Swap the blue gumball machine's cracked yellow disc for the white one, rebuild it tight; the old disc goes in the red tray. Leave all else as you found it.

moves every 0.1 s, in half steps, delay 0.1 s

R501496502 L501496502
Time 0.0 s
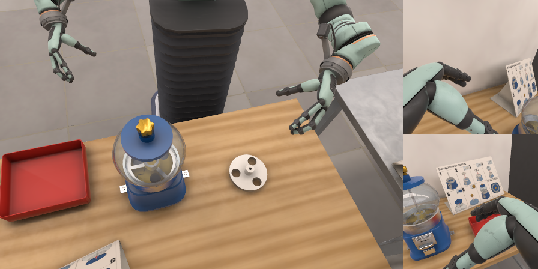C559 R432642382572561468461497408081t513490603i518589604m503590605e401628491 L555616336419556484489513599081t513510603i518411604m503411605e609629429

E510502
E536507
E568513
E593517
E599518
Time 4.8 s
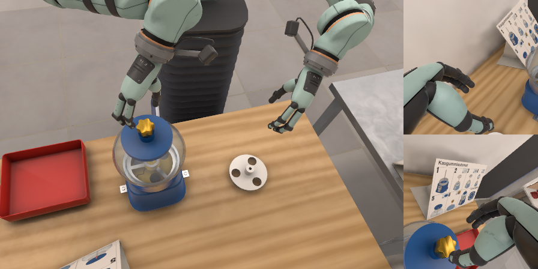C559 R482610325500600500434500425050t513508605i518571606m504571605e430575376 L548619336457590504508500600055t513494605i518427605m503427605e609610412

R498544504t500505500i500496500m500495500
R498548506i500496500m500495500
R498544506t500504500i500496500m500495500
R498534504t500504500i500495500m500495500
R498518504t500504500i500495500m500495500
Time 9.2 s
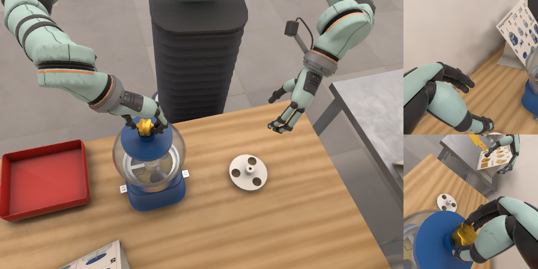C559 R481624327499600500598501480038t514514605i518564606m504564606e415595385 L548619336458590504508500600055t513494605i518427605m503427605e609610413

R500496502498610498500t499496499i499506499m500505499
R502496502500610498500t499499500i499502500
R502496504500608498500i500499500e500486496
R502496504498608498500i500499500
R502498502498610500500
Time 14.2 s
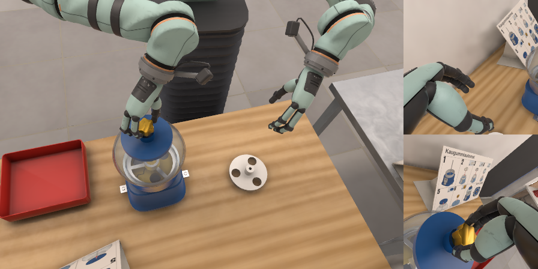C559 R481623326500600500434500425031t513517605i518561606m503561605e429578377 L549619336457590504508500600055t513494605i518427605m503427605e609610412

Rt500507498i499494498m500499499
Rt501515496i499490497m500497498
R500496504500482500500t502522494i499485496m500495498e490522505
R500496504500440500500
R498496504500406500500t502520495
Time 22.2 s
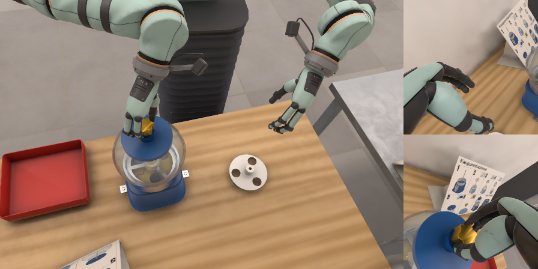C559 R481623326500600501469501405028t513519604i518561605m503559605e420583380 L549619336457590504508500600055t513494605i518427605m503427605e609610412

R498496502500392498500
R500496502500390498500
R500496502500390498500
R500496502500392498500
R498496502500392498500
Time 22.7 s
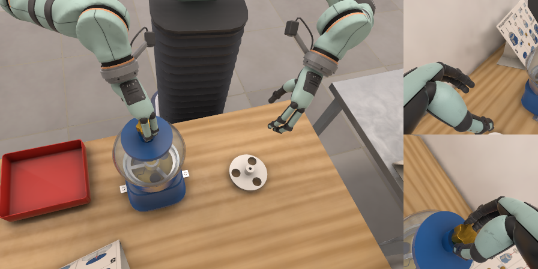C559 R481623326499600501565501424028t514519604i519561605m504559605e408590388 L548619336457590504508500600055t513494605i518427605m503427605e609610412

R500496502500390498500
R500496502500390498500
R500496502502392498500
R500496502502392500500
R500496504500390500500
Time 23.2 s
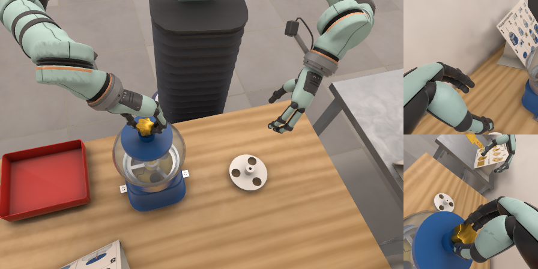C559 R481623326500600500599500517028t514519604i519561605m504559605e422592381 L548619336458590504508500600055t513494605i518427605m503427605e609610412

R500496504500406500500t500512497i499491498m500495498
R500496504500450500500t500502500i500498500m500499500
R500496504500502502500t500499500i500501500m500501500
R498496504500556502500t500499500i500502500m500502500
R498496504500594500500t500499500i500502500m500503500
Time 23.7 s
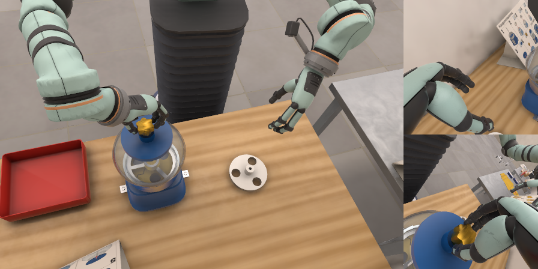C559 R481623326499600500592501540032t513516605i519562605m503561605e428590378 L549619336457590504509500600055t513494605i518427605m503427605e609610412

R498496504500608500500t500499500i500503500m500503500
R498496502500610498500t500493500i500507500m500508500
R500496502500610498500i499507500m500506500e440500534
R502496504500610498500t499495500i499504500
R504498504498608498500i499500500
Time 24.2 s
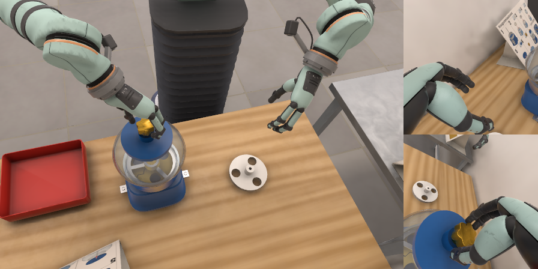C559 R481623326499600501581501441046t513510605i518569605m503568605e409590388 L548619336457590504508500600055t513494605i518427605m503427605e609610412

R504496502498608498500
R502496502500610500500
R500496502500610500500
R502496502498610500500
R502496502498610502500t500505500i500496500m500495500
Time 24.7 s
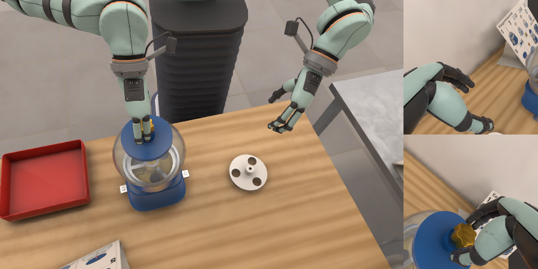C559 R481623327501600501491501400046t513510605i518568605m503568605e415583383 L548619336458590504508500600055t513494605i518427605m503427605e609610412

R502496502500608504500i500495500
R500494502500590504500t500505500i500495500m500495500
R500492504498548504500t500505500i500495500m500495500
R500494504500514502500t500504500i500494500m500495500
Rt500504500i500494500m500495500
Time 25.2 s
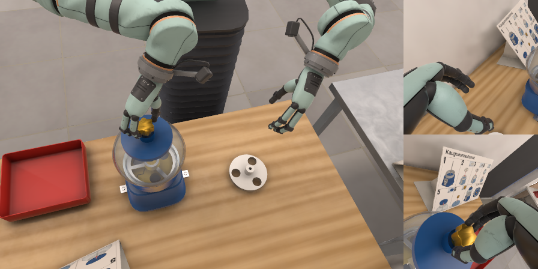C559 R481623326500600500434500425033t513516605i518562606m503561606e429576377 L549619336457590504508500600055t513494605i518427605m503427605e609610412

Rt500501500i500499500m500499500
Rt500507499i500495499m500498499
Rt501515496i500491497m500496498
R500498504500482500500t501521494i499486496m500493497
R498498504500440500500
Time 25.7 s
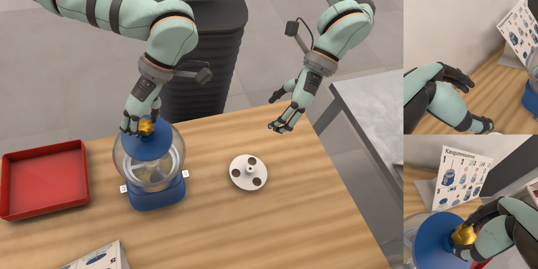C559 R481623326500600500438500421029t513519604i518560605m503560605e428577377 L549619336457590504508500600055t513494605i518427605m503427605e609610412

R498496504500406500500t501520495i499486497m500492498
R496496502500394500500t501519495
R496496502500392498500i500485496m501492498
R498496502500390498500
R498498502498390498500
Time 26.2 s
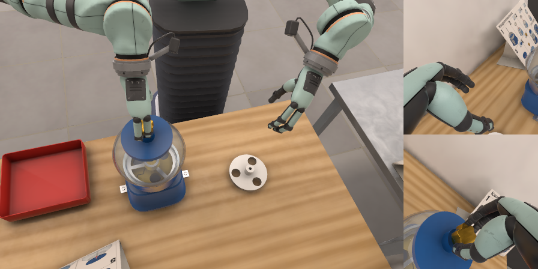C559 R481623327499600501530501405028t514519604i518560605m503559605e410587386 L548619336457590504508500600055t513494605i518427605m503427605e609610412

R498498502500392498500
R498496502500392498500
R498496502500390498500e529528486
R498498502500390498500t499520494i499486496
R500498502500392498500
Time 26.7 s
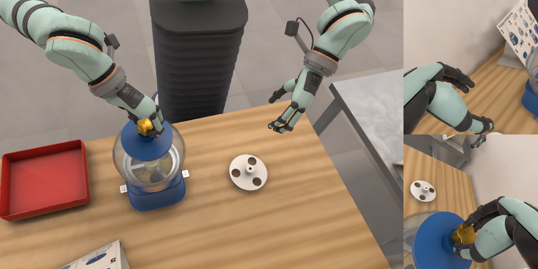C559 R481623327499600500597501476028t514519604i518560605m503559605e413592385 L549619336457590504508500600055t513494605i518427605m503427605e609610412

R500496502502392500500
R500496502502390500500
R500496502500406500500t500512497i499491498m500495499
R500496502498448500500t500502500i500498500m500499500
R500496502500500502500t500499500i500501500m500501500
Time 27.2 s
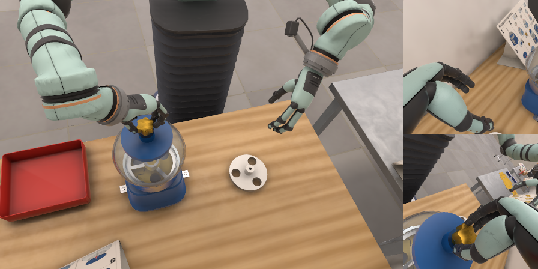C559 R481623326501600500583500556030t514518604i518560605m503560605e433588376 L549619336457590504508500600055t513494605i518427605m503427605e609610412

R498498502500556502500t500499500i500501500m500502500
R498498502500594500500t500499500i500502500m500502500
R498496504500608500500t500498500i500502500m500503500
R498496504500610498500t500493500i500507500m500507500
R500496504498610498500i499507500
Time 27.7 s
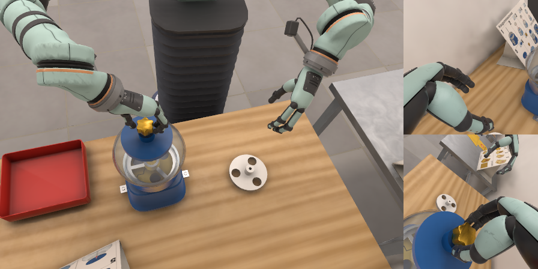C559 R481623326499600501598501479037t513514605i518564606m503564606e414592385 L548619336458590504508500600055t513494605i518427605m503427605e609610412

R502496504498610498500t499496500
R502496504500610498500i500501500
R502496502500608498500e502480496
R502496502498608500500
R502496502498610500500
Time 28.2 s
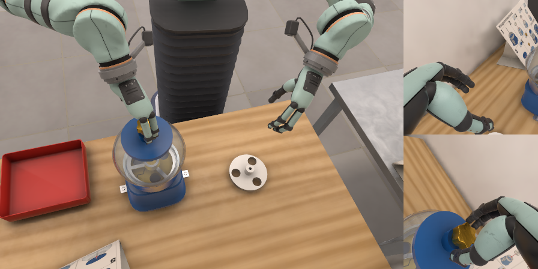C559 R481623327500600501532501405046t513510605i518569606m503569606e409585386 L548619336457590504508500600055t513494605i518427605m503427605e609610412

R502496502498610500500
R502496502500608502500t500505500i499496500m500495500
R500496502500610502500i499495500
R500494502498592504500t500505500i500495500m500494500
R500494502498548504500t500504500i500494500m500494500
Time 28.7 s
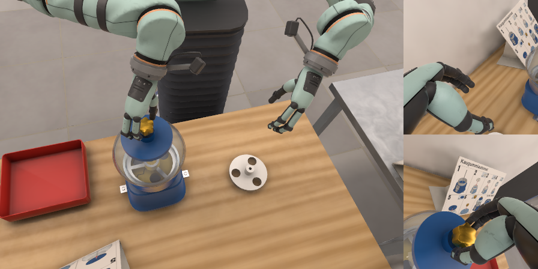C559 R481623326501600500439501421037t513514605i517564606m503564606e427577377 L549619336457590504508500600055t513494605i518427605m503427605e609610412

R500494504t500504500i500494500m500494500
Rt500504500i500494500m500494500
Rt500504500i500499500m500499500
Rt500506499i500494499m500497499
Rt501514497i499490497m500496498
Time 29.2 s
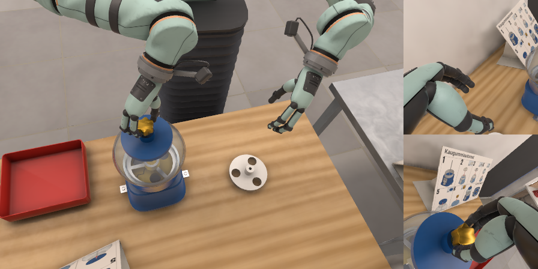C559 R481623326500600500434500425031t513517605i518561606m503560606e429575377 L548619336458590504508500600055t513494605i518427605m503427605e609610413

Rt501520494i499484495m500492497
R500496502500496500500
R500496504500462500500t501520494i499484495m501492497
R498496504502420500500i499485496
R498496504502398500500
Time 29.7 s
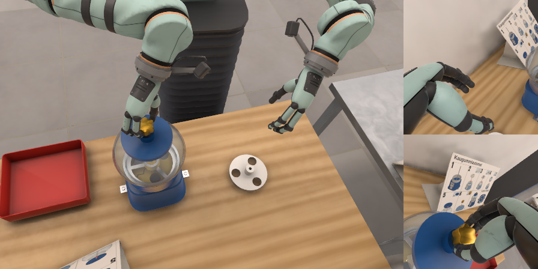C559 R481623326500600501459501409028t513518604i517560605m503559605e422580379 L549619336457590504508500600055t513494605i518427605m503427605e609610412

R498496504500392498500
R498496504498390498500
R498496504498390498500
R498496504500392498500
R498496502500392498500
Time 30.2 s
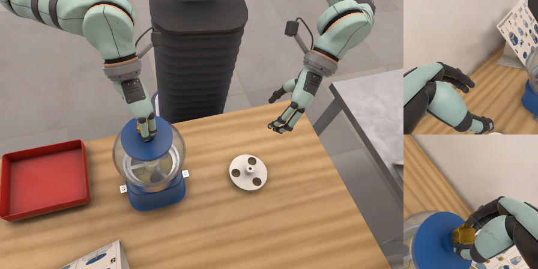C559 R481623326499600501557501418028t514519604i517560605m503559605e408588388 L548619336457590504508500600055t513494605i518427605m503427605e609610413

R498496502500390498500
R498496502500390498500
R500496502500392500500
R500496502500392500500
R500496502502390500500
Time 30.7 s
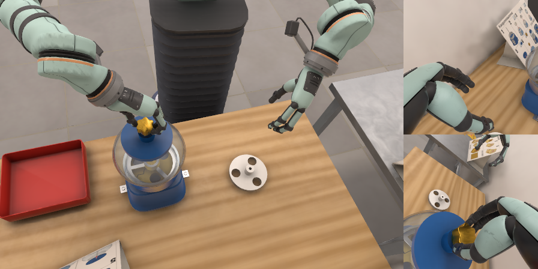C559 R481623326500600500600500507028t514519604i517560605m503559605e419591382 L548619336458590504508500600055t513494605i518427605m503427605e609610412

R500496502502394500500t499517496i500486497m500493498
R500496502500428500500t499507499i500494499m500497499
Rt500499500i500501500m500501500
R498496504500530502500t500499500
R498496504500580502500t500499500i499502500m500502500
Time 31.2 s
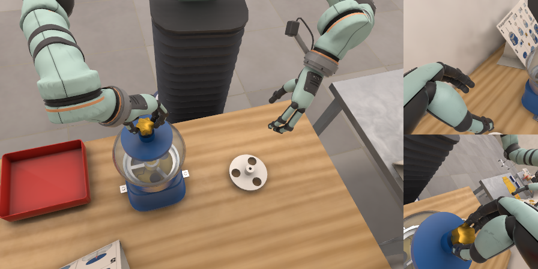C559 R481622326500600500588500547032t514516604i518562606m503560605e430588377 L549619336457590504509500600055t513494605i518427605m503427605e609610412

R496498504500602500500t500499500i500502500m500503500
R496498504498608498500t500497500i500504500m500505500
R500496502498610498500t500494500i500507500m500509500
R502494502500610498500t499494500i500507500m500507500
R502496504500610498500t499496500i500503500m500504500e467480518
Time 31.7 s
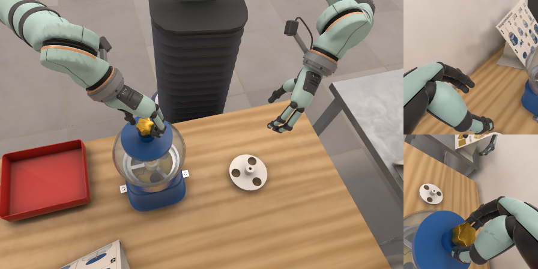C559 R481623326499600500587501451044t514512605i518569606m503568605e409589387 L548619336458590504508500600055t513494605i518427605m503427605e609610413

R502498504498610498500
R502496502498608498500
R502496502500608498500
R502496502500610500500
R502496502498610502500t500503500i500499500m500498500
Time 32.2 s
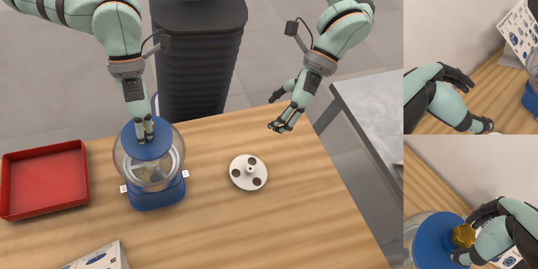C559 R481623327501600501502501400047t513510605i518569606m503569605e413582384 L548619336458590504508500600055t513494605i518427605m503427605e609610412

R502496502498610502500t500506500i500496500m500495500
R500496502500608504500i500495500
R500494504500572504500t500505500i500495500m500495500
Rt500504500i500494500m500495500
Rt500504500i500494500m500495500
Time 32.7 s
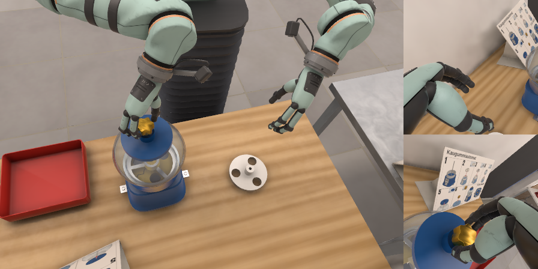C559 R481622326500600500434500425034t513516605i518563606m503563605e428574377 L549619336457590504508500600055t513494605i518427605m503427605e609610412

Rt500504500i500494500m500495500
R498498502t500499500i500499500m500495500
Rt500503499i500496499m500499499
Rt500512498i500491498m501498499
Rt501517496i499489497m501497498
R500496504500484500500
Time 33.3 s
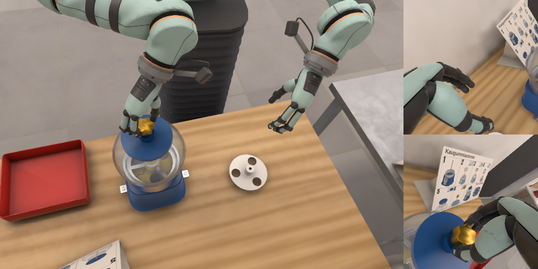C559 R481623326500600500434500424029t513518604i518560606m503560605e429574377 L548619336457590504508500600055t513494605i518427605m503427605e609610413

R500498502500442500500i499489498m500495499
R498496502500406498500i500488497
R498496504500392498500t502515497i500487497
R498498502498390500500t501517495i500486496m500494498
R500498502498392500500t501519495i499485496m500493498
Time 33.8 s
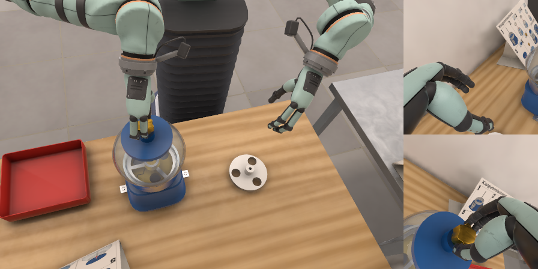C559 R481623326499600501510501400029t514518604i518560606m503559605e413584384 L548619336457590504508500600055t513494605i518427605m503427605e609610413

R500496504500392498500t501521494i499484496
R500496502502390498500
R500496502500390498500m501494498
R500498502500392498500
R500498502502392498500
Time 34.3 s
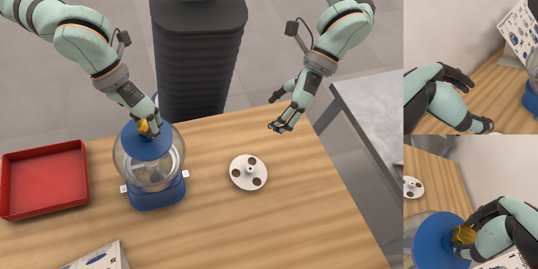C559 R481622326499600500590501457028t514519604i517560606m503559605e410589387 L548619336458590504508500600055t513494605i518427605m503427605e609610413

R500496502502390498500
R500496504500390500500
R500496504500392500500
R500496504500408500500t500512497i500490498m500496499
R500496504500450500500t500502500i500498500m500499500
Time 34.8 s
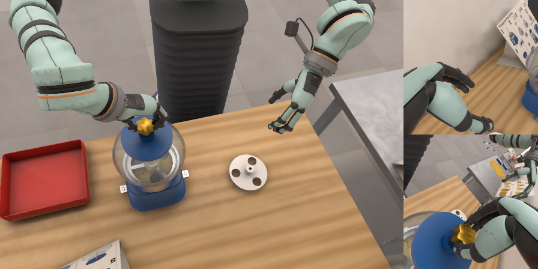C559 R481622326501600500586499551028t514519604i518561606m503559605e431588377 L548619335458590504508500600055t513494605i518427605m503427605e609610412

R500496504500502502500t500499500i500501500m500501500
R498498504500556504500t500499500i500502500m500502500
R498498504500594502500t500499500i500502500m500503500
R498496504498608500500t501499500i500503500m500503500
R498496502498610500500t500494500i500507500m500507500
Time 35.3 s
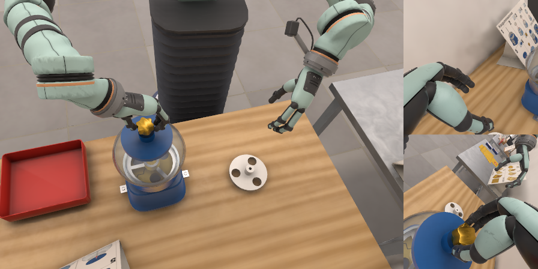C559 R481622326499600500600501500034t514516605i518563606m503562605e417590382 L548619336457590504508500600055t513494605i518427605m503427605e609610413

R500496502498610498500
R502496502498610498500t499495500i500504499
R502496504500610498500e477478512
R502496504498610498500
R502496502498610498500
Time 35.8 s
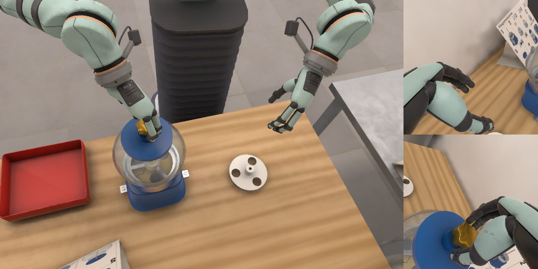C559 R481623327499600501551501414046t513510605i518569605m503568605e408585387 L548619336458590504508500600055t513494605i518427605m503427605e609610412

R502494502498610500500
R502496502498610500500
R502496502498610502500t500506500i500495500m500495500
R502494502500610502500
R502492502498592502500t500506500i500495500m500495500
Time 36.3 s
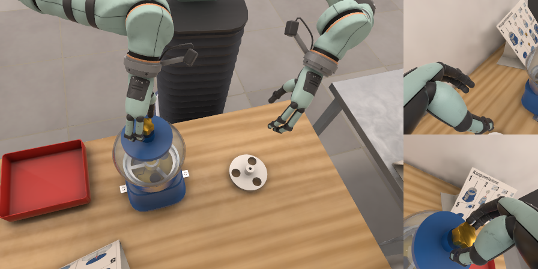C559 R481623327501600501452502412039t513514605i518566605m503565605e423577378 L548619336458590504508500600055t513494605i518427605m503427605e609610412

R500494502498548504500t500505500i500495500m500495500
Rt500504500i500496500m500495500
Rt500504500i500496500m500495500
R498496502500500500500t500502499i500499500m501499499
Rt500510498i500495499m501497499
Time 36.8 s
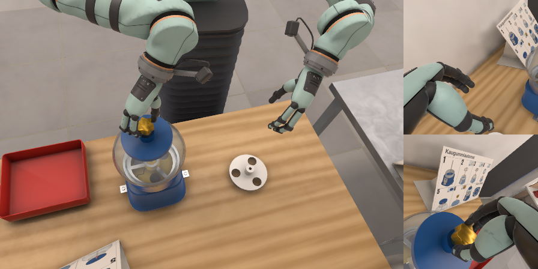C559 R481622326500600500434500424031t513517605i518561605m503560606e429573377 L548619336458590504508500600055t513494605i518427605m503427605e609610412

Rt501518495i500490498m501495498
R500496504500484500500t501521494i499488497m500494498
R498496504500442500500t501516496i499491498
R498496502500406498500t500513497
R496496502500392498500t500515496i500490498m500493498
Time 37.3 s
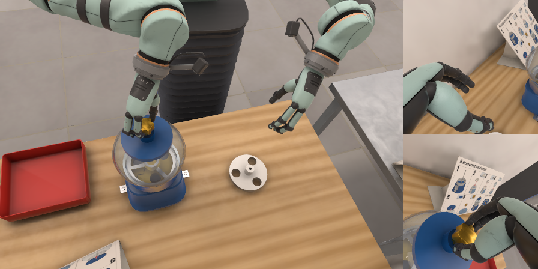C559 R481622326500600501468501405029t514519604i517560605m503560605e420579380 L549619336457590504508500600055t513494605i518427605m503427605e609610412

R496496504498390500500t500518495i500489497
R498496502498392500500t500520495i500488497m501493498
R500496502500392498500
R498496502500390498500
R498496502500390498500m500492498
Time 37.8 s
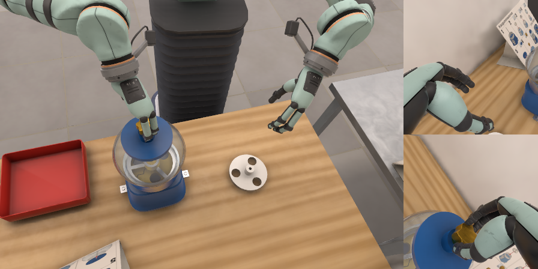C559 R481622327499600500566501425028t514519604i518561605m504560605e407586388 L548619336457590504508500600055t513494605i518427605m503427605e609610412

R500496500500392498500
R500496500502392498500
R500496502502392498500
R500498502500390498500
R502496502500390500500
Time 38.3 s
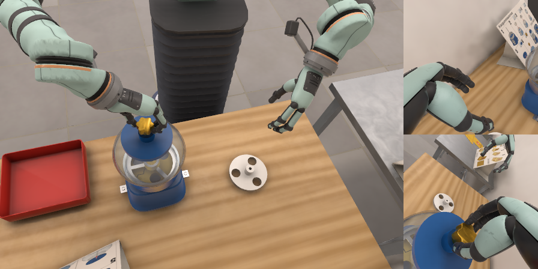C559 R481622326500600500599500517028t515520604i518561605m503560605e421590381 L548619336458590504508500600055t513494605i518427605m503427605e609610412

R502496504500408500500t498518495i499487497
R502496504500450500500
R500496504500484502500
R500496504
Rt500518495i500489498m501493498
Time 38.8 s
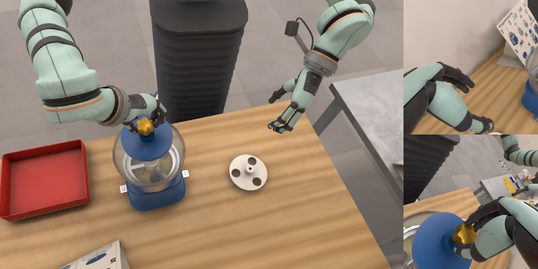C559 R481622326500600500582500557028t513519605i518560605m503560605e433587376 L548619336458590504508500600055t513494605i518427605m503427605e609610412

Rt500513496i500492498m501494498
hold
R502498504t500513497i499492498
Rt500514497
hold
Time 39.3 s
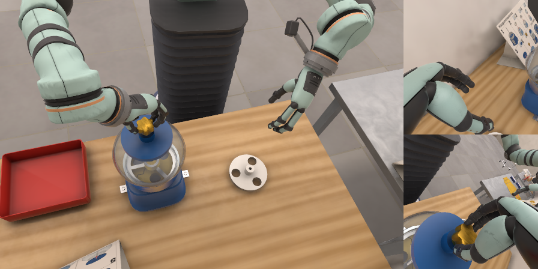C559 R481622326500600500582500557029t513518604i518560605m504560605e433587376 L548619336457590504508500600055t513494605i518427605m503427605e609610412

R502496502m500495499
hold
Rt501516496i499491498m500494498
R502494502t501519495i499490498m500493498
R502490502t501521494i499488497
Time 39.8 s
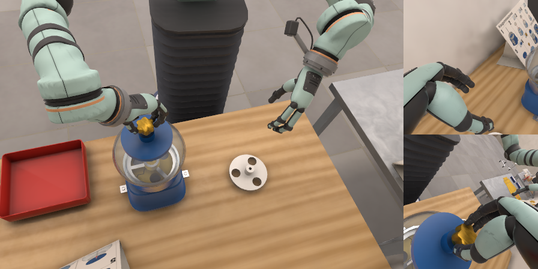C559 R481622326500600500582500557029t513518604i518560605m503560605e434586376 L548619336458590504508500600055t513494605i518427605m503427605e609610412

R500486504
R500484504
R500484504t501515496i500491498m501494498
R500486504t501513497i500492498
R500486504
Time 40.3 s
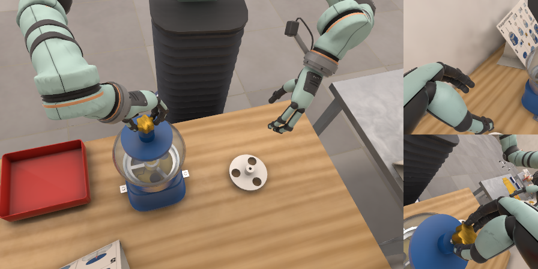C559 R481619326500600500582500557029t513519604i518560605m503560605e433585376 L548619336457590504508500600055t513494605i518427605m503427605e609610412

R500486504t501514497
R500488504
Rt501516496i499491498
Rt501519495i499490498m500493498
Rt502521494i499489497
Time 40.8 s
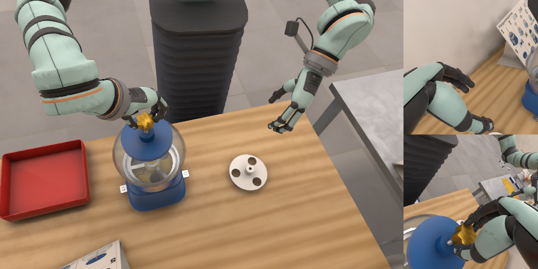C559 R481618326500600500582500557029t513518604i518560605m504560605e433584376 L548619336457590504508500600055t513494605i518427605m503427605e609610412

hold
Rm500492497
hold
R498496504
hold
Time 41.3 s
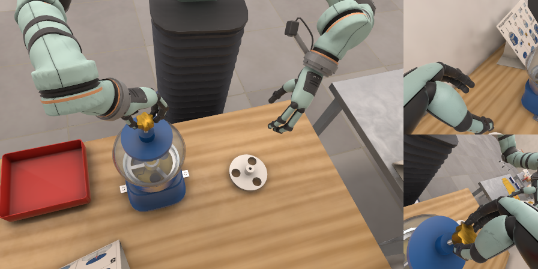C559 R481618326500600500582500557028t513519604i518560605m503560605e433584376 L548619336457590504508500600055t513494605i518427605m503427605e609610412

hold
R494488506500504500500 L484496501500502500500t500499500i500501500m500502500
R491478511500510500500t501519495m501493498 L464494497500504500500t500496500i500502500
R485478513500520500500t501518496i499490498 L439494492500504500500t500499500i500501500
R481484515500528500500 L419494490500504502500t500494500i500504500m500502500
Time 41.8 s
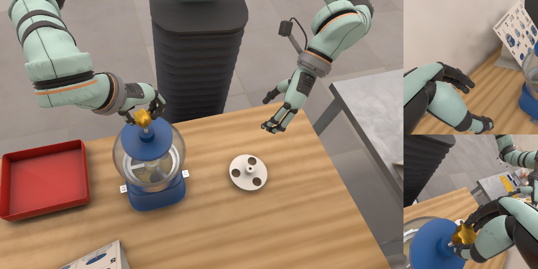C559 R479615328500600500587500550029t513519604i518560605m503560605e428584377 L541619334457590505511500599051t513492605i518428605m504428605e605609409

R475490520500534498500t501517496 L405490487t500501500i500500499m500501500
R471494522500536498500 L401490485498502500500i500499500m500499500
R469498522500536500500m500494498 L401492485498504500500i500498500m500499500e419492466
R470502524500536500500t501516496 L401492485
R470504526500538500500 L401492487500502502500
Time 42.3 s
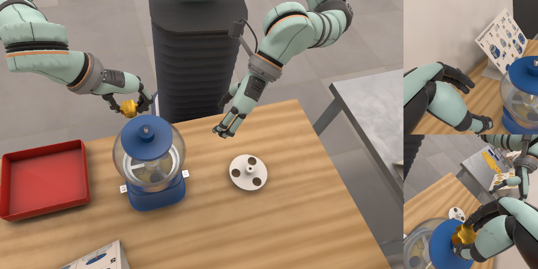C559 R473614332500600500598500521029t513519605i518560605m503560605e414586383 L517617330457590507514499599052t513492605i518428605m504428605e590607401

R468510526502538500500 L403490487498502502500
R466514526502536498500 L407490486498504502500e430460479
R468518526500536498500 L417492488498504502500e437458482
R468520526500536500500 L439494492498502502500e447472492
R468524526500536500500 L462494497498502504500
